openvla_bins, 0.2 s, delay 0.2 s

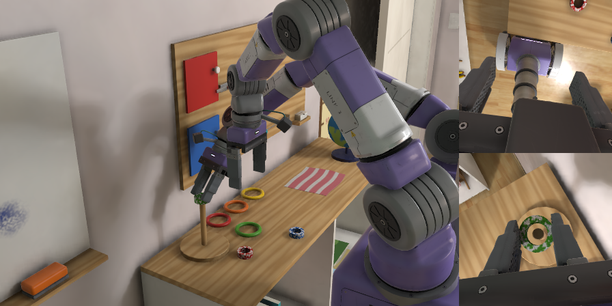R -75 111 1360, -45 89 -2, -60 -29 75, 38. L 41 50 1157, 2 93 37, 55 -32 77, 94. Camera 782, -2 -93 -37

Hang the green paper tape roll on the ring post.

128 155 139 128 128 128 95 128 128 128 128 128 128 255
